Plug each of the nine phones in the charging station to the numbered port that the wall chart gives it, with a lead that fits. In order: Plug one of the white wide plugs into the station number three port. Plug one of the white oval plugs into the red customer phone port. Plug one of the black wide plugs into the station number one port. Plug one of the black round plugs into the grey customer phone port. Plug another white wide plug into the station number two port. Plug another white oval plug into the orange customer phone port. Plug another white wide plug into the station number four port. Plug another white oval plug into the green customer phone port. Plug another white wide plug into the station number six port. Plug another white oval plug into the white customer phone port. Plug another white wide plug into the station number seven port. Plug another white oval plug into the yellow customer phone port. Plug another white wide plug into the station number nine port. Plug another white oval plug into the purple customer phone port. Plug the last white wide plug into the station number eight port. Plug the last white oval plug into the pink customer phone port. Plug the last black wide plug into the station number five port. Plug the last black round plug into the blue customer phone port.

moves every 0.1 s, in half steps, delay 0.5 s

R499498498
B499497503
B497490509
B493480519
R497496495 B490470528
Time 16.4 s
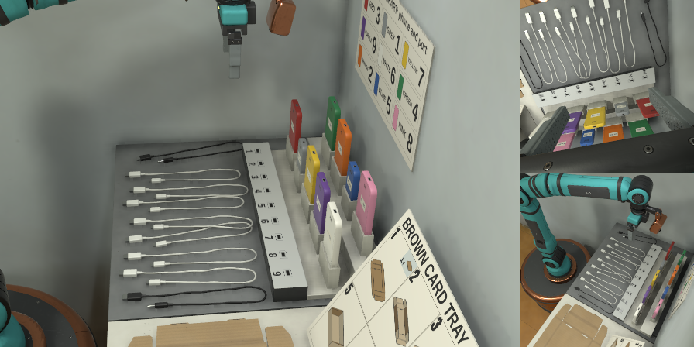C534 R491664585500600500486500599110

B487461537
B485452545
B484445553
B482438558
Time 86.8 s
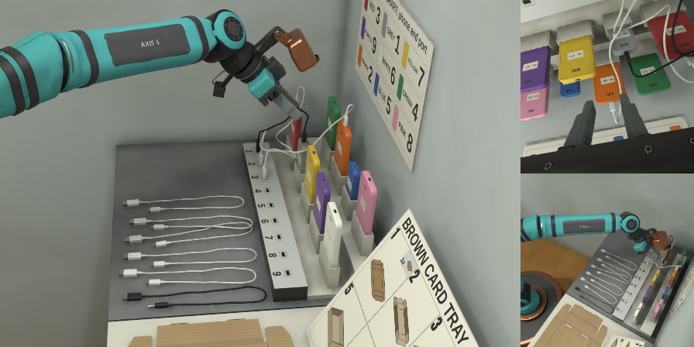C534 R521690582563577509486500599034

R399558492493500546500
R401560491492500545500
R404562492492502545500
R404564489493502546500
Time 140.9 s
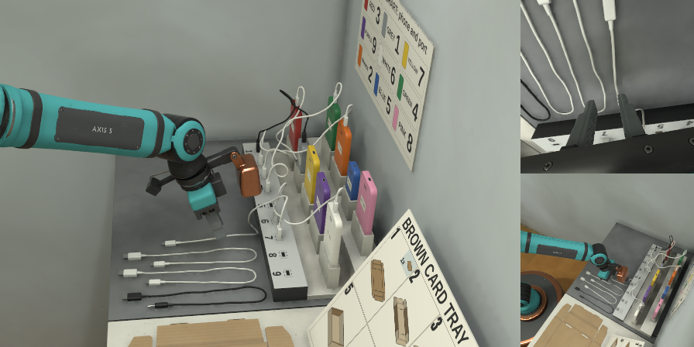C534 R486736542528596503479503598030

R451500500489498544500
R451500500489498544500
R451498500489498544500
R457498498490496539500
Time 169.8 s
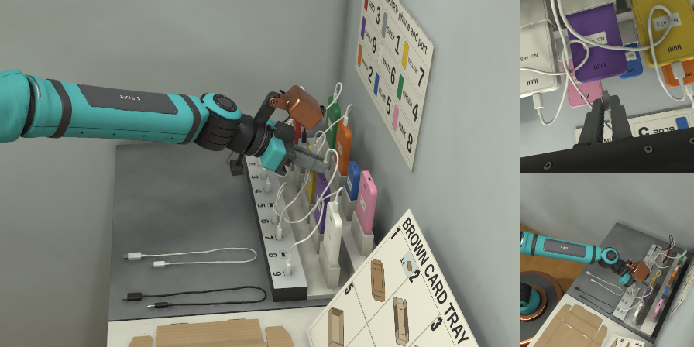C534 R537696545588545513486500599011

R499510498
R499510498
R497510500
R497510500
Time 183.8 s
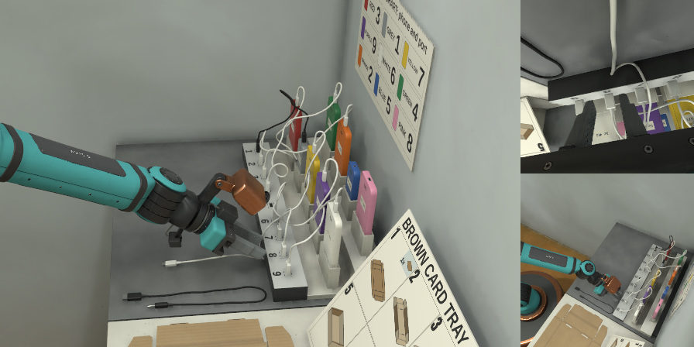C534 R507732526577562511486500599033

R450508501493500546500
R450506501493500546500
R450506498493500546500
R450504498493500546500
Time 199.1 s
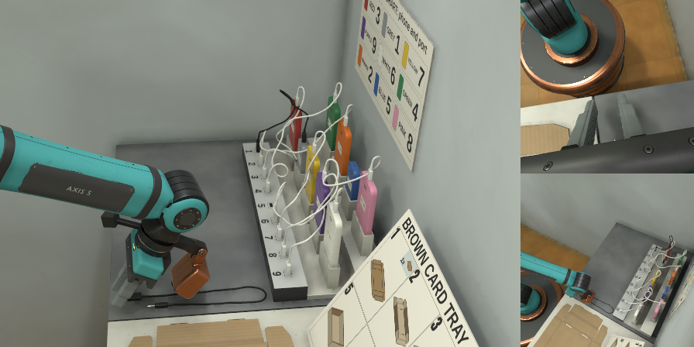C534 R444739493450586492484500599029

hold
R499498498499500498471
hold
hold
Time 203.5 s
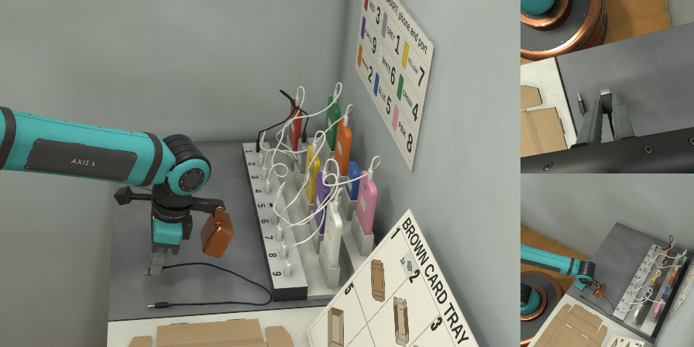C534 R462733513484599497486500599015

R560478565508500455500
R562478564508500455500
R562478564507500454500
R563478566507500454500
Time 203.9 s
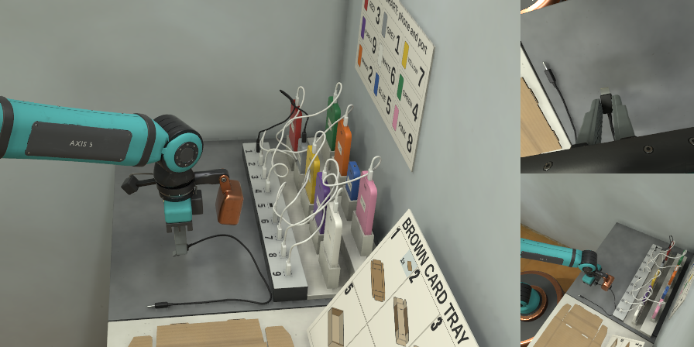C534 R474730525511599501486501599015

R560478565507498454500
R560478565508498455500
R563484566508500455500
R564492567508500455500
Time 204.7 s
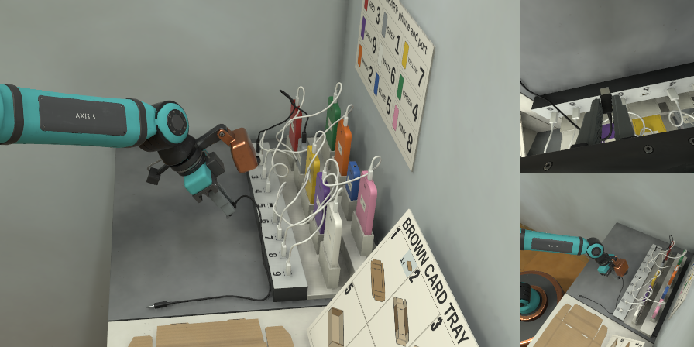C534 R496723549561579508486500599015

R536516541504500475500
R523510530503500483500
R512504514
R505500504
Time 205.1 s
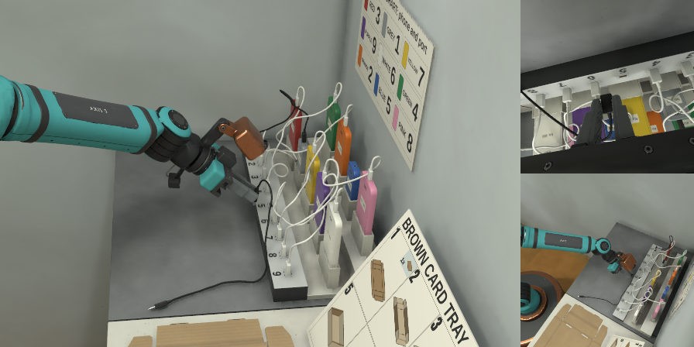C534 R508725561579560511486500599015

R500498497500500497500
hold
hold
hold
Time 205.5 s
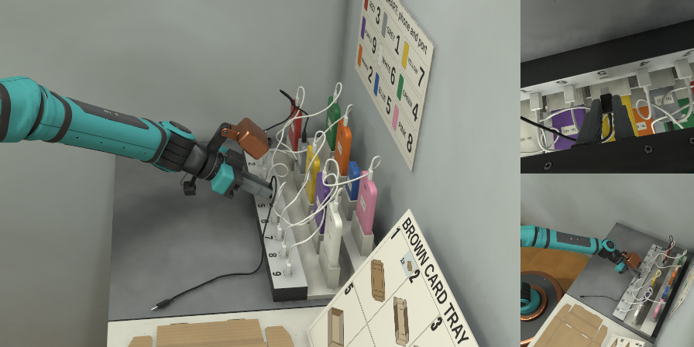C534 R513728568586550512486500599015

hold
hold
R500498497
R502496496
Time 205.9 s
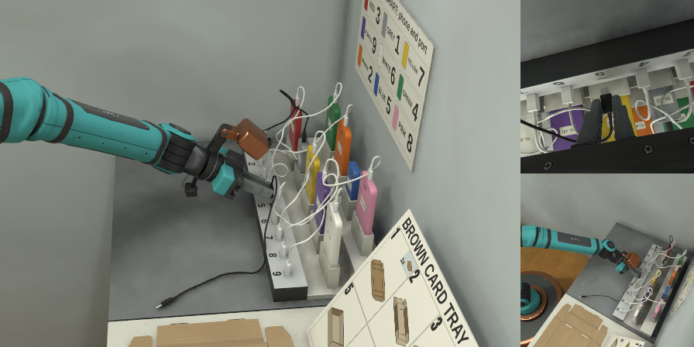C534 R513728567586549512486500599015

hold
hold
hold
R499498498
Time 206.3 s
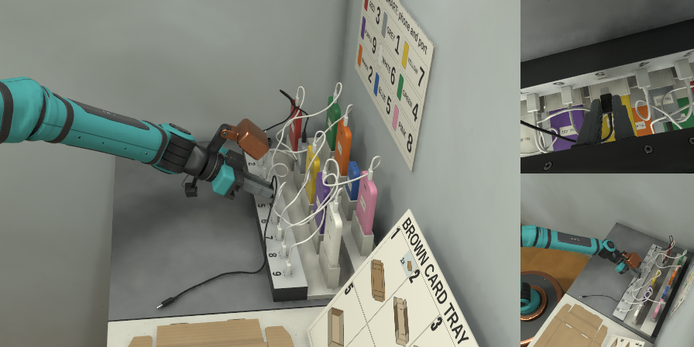C534 R513728567586549512486500599015

R497502500
R497506500
R498510501
R500510500
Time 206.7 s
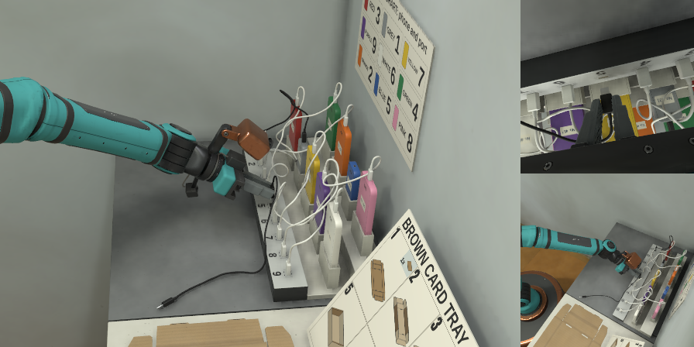C534 R514728567586549512486500599015

R499510498
R499510498
R499510498
R499510498
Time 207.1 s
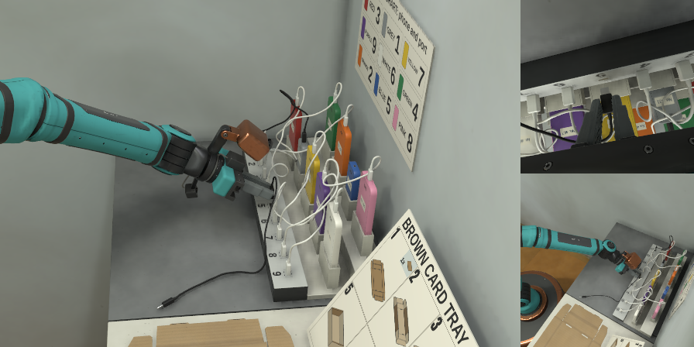C534 R513729567586549512486500599015

R499510498
R499510498
R499512498
R499516498
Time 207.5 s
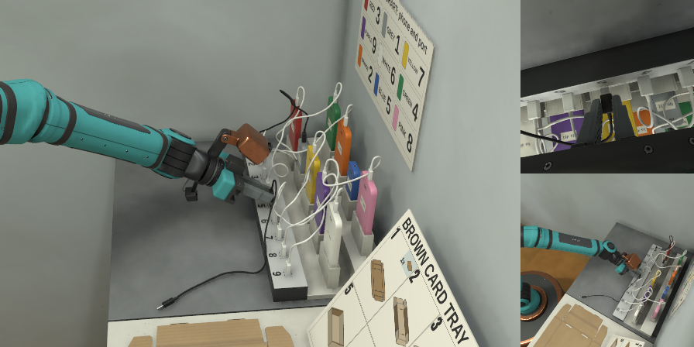C534 R513731567586549512486500599015

R499518498
R499518498498500504500
R499498498500500500500
R499498498500500503500
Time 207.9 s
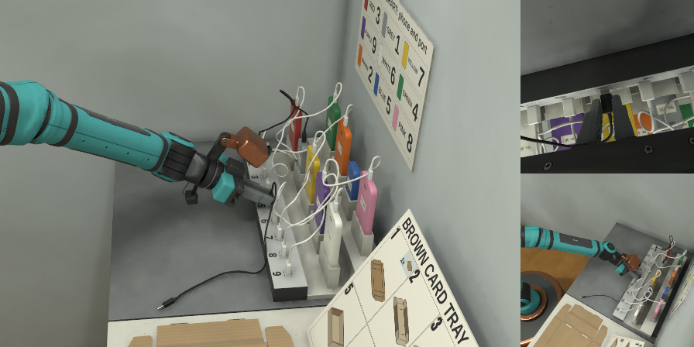C534 R513733567587549512486500599015

hold
hold
hold
hold
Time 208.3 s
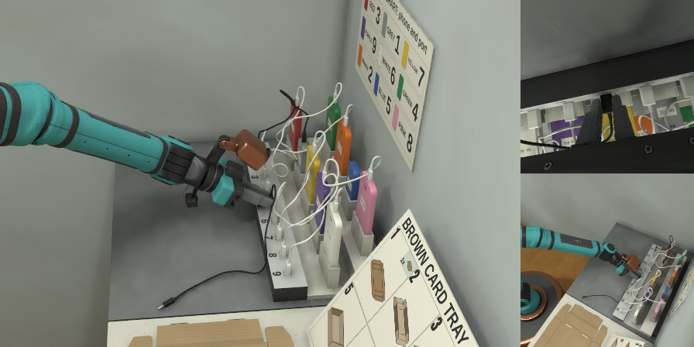C534 R513734567587548512486500599015

R499498498501500502514
R499498498500500503513
hold
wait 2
R481490494
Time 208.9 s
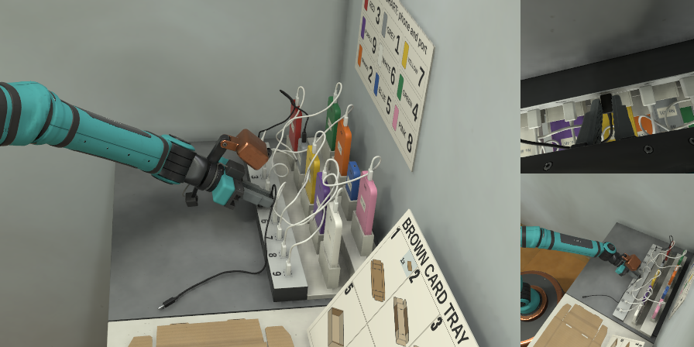C534 R513734567586549512486500599015

R456482489
R440480474495496511500
R441490458489492522500
R453500447484488533500
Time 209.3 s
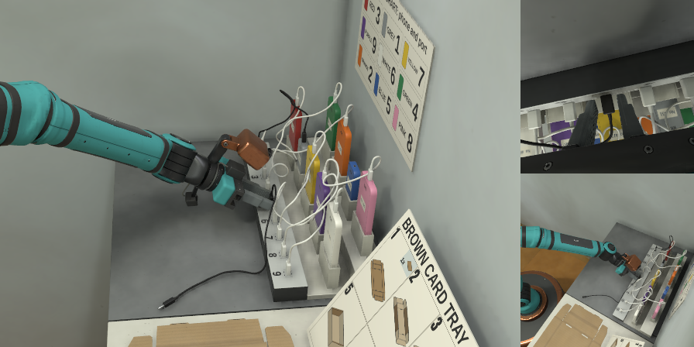C534 R513734567586550512486500599028

R461506442482486537500
R466508441480486538500
R466506441482486537500
R464506442482486537500
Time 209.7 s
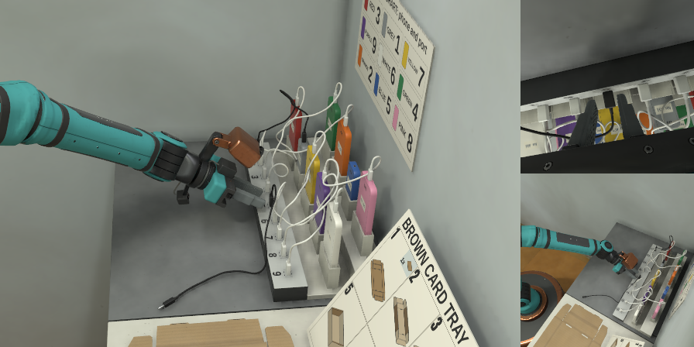C534 R506732565584553512485501599028

R463504440483486539500
R465506439481488540500
R465504439480488538500
R465504439480486538500
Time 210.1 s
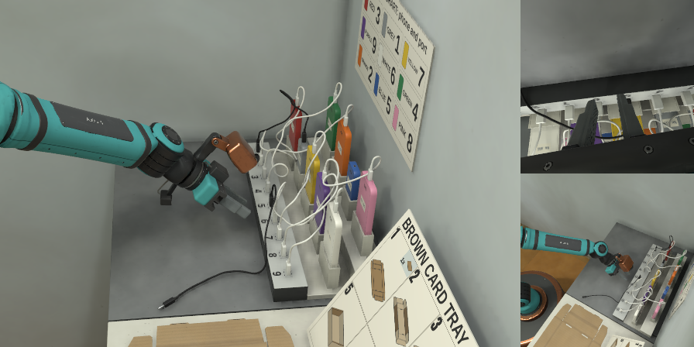C534 R499733555569571511476508597028

R462504439480486538500
R462504436480486538500
R462504439480486538500
R464502438480488538500
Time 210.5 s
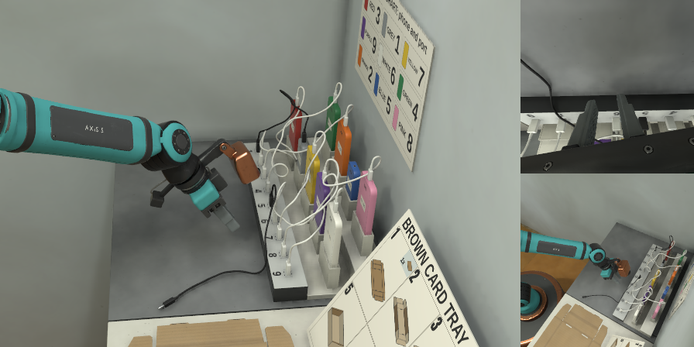C534 R493734544550586508466511593028

R464502438480488538500
R464500435480488538500
R462500436480486538500
R464498435480486538500
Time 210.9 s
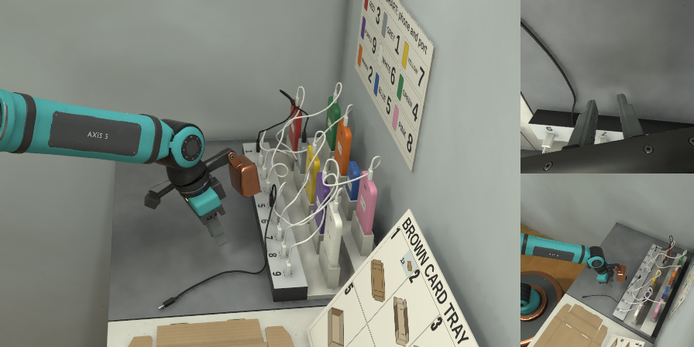C534 R486736533529596501455513588028

R464500435480486538500
R464498435480488538500
R465498436479488537500
R469496441480488534500
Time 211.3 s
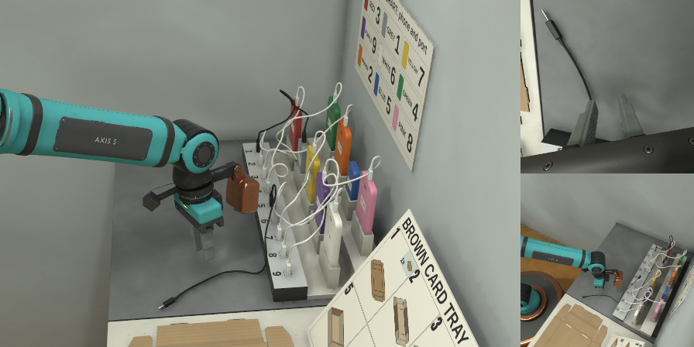C534 R480736522506599492445510583028

R474498450482490530500
R480498461486492522500
R487498470489494515500
R490496482494496509500
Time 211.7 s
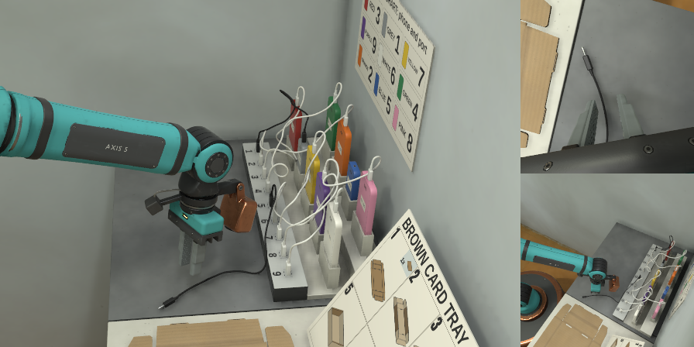C534 R473736511484597481436505577028

hold
hold
R499498498
hold
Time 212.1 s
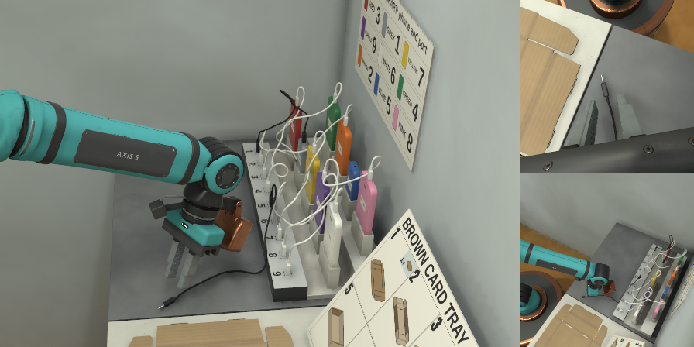C534 R469736503470591470431500572028

hold
hold
hold
R498498501
hold
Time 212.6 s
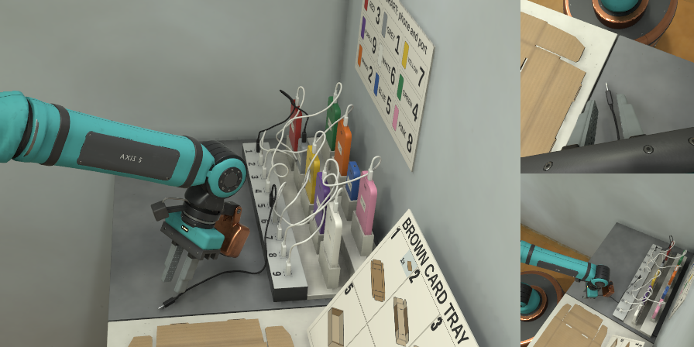C534 R468736501467589468430500572028

hold
R497498500
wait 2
R496514498500500500494
R492530496
R491538494500498500500
R491532494
R494524495
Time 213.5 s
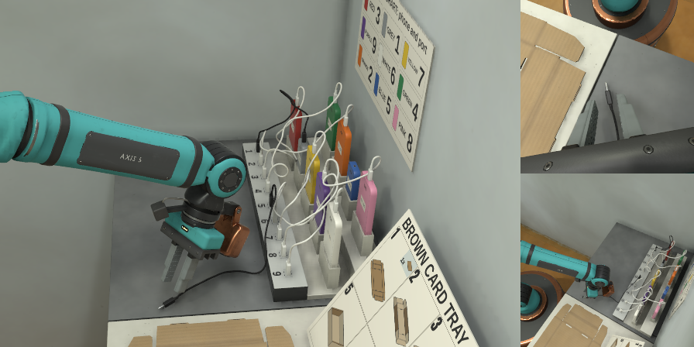C534 R468736502467589468430500572028

R495518496
R496512498
hold
hold
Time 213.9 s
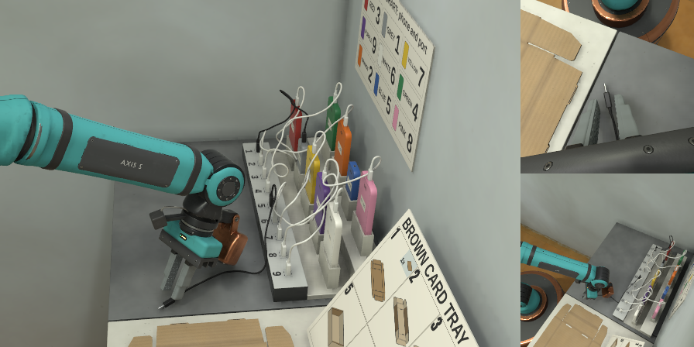C534 R467742501467589468430500571022

R499498498500500500478
hold
hold
hold
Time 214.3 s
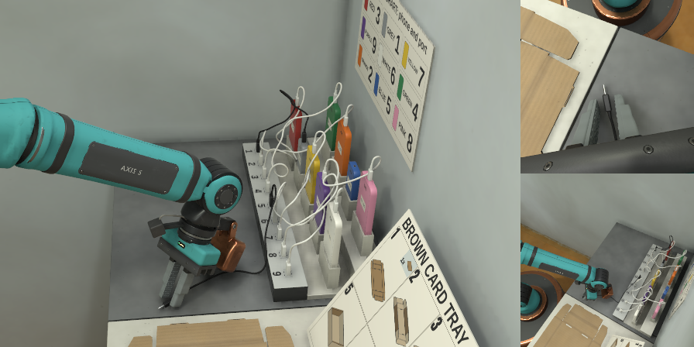C534 R467745501467589468429500571022

hold
hold
R504476502507500493500
R513452508515502482500
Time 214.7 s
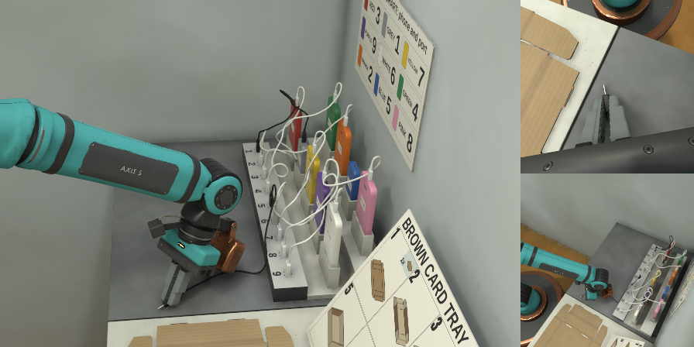C534 R467745500467589468429500571008

R529430524520508473500
R543422541523514470500
R556426559520522469500
R563428568517528469500
R566434576515532470500
R567434578515532470500
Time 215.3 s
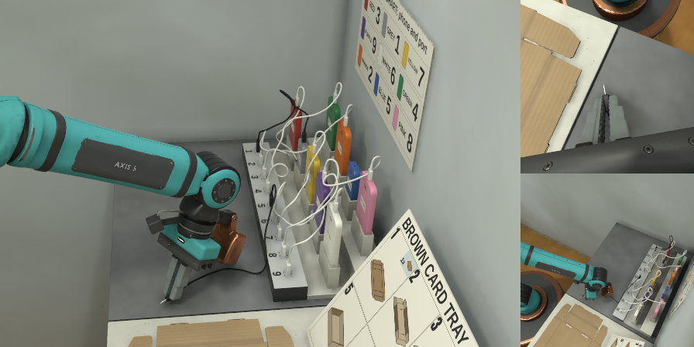C534 R469738502475593475431501572008

R567434578515532470500
R567432575515532470500
R567430575515532470500
R567430575515530470500
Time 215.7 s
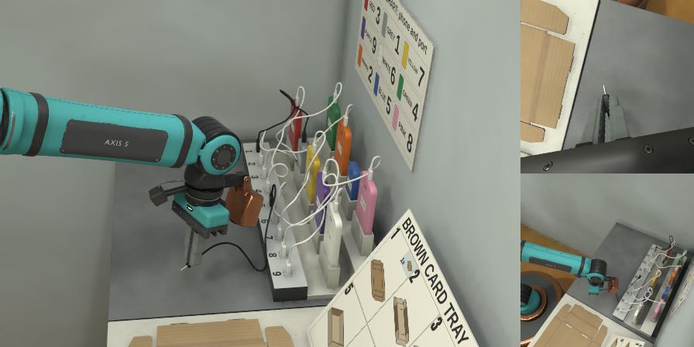C534 R480725514490599488443504582008

R568430577516530467500
R571432577515528465500
R573434576515524462500
R574436575513518459500
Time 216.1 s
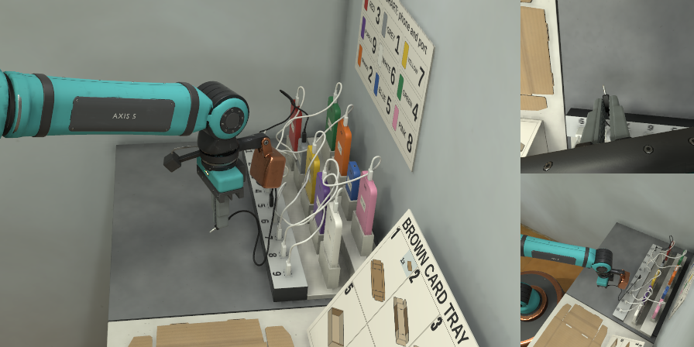C534 R492714527507600497462505592008

R573442573513512456500
R573446569512506455500
R570448566509502454500
R569450564508500453500
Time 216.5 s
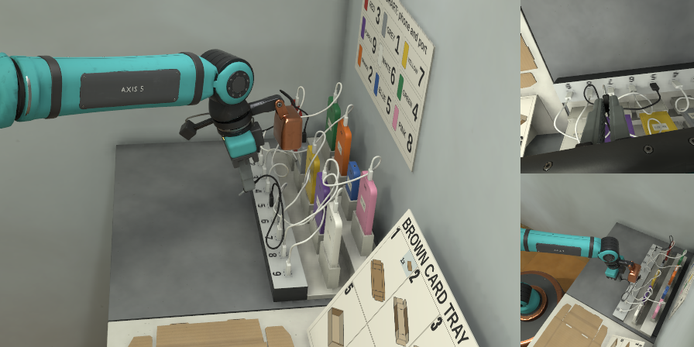C534 R505701541527596503480503598008

R568452565506500452500
R569454564506500452500
R573460556507500454500
R579476543508500455500
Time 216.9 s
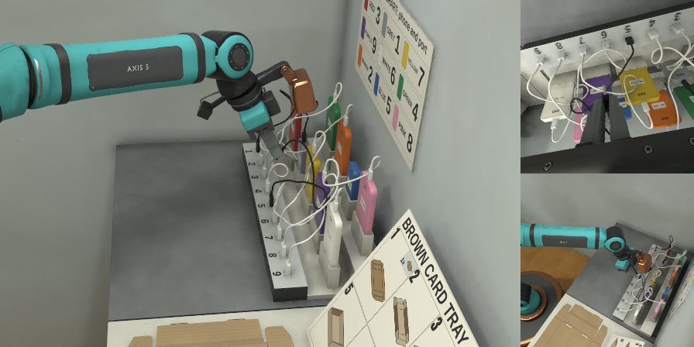C534 R519692553551586507486500599008

R587510512507500461500
R589542484506500467500
R582560467504498475500
R568558465502498482500
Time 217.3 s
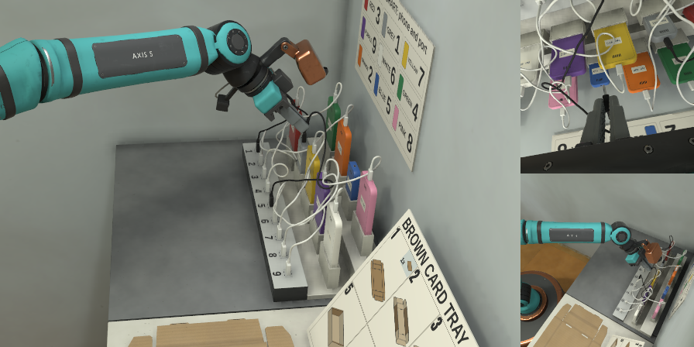C534 R531684565573568510486501599008

R547544470501500487500
R532532480
R515516487501500494500
R505504494500500497500
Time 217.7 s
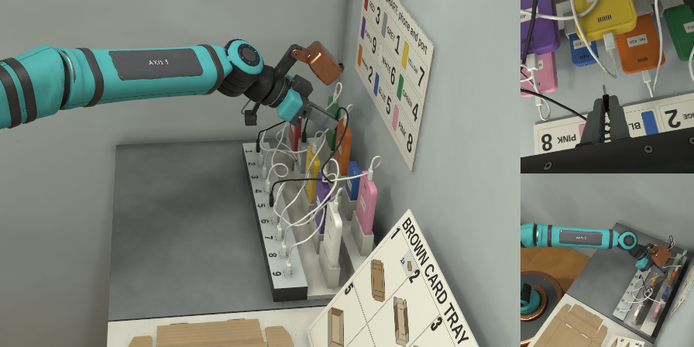C534 R547688565585551512486500599008

hold
hold
hold
hold
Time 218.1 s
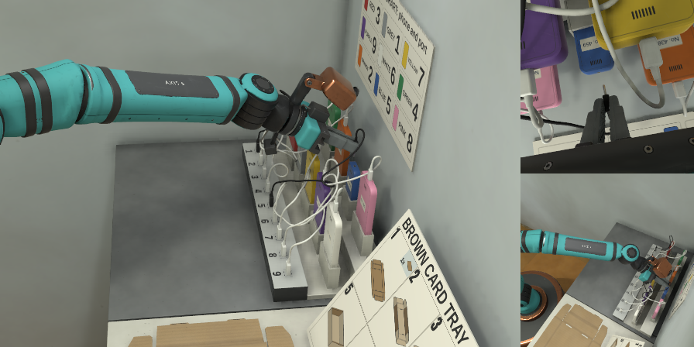C534 R554695561588545513486500599008

R499502498
R499506498
R499510498
R500510500
R497510500
R497512500
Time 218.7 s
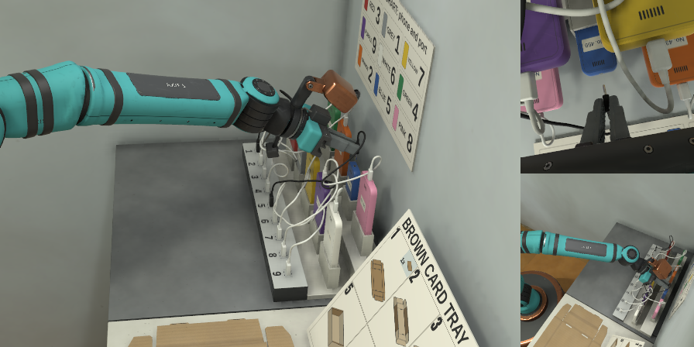C534 R554696561588545513486500599008

R497510500
R499510498
R499510498
R499510498
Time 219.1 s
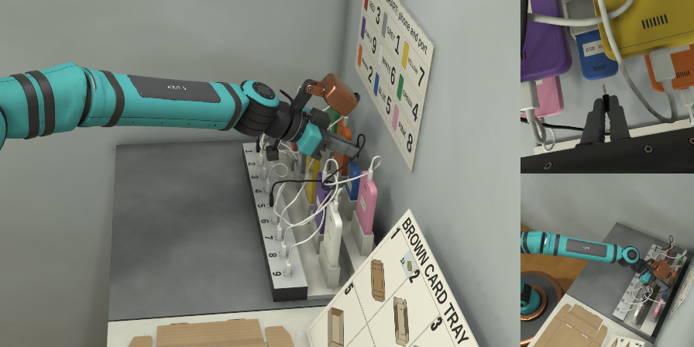C534 R554698561588545513486500599008

R497510500
R500512500
R500512500
R499514498
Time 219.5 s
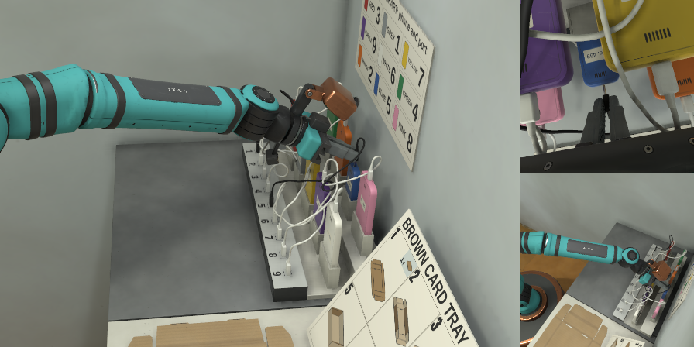C534 R554700561589545513486500599008

R499516498
R499516498
R500512500
R500514500
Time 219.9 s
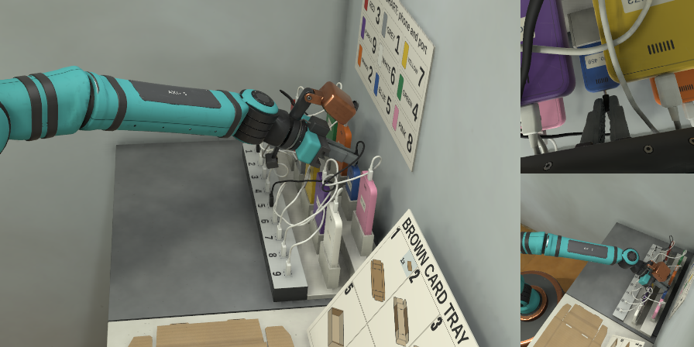C534 R554702561589544513486500599008

R500498500500500500500
R499498498500500503500
hold
R499498498
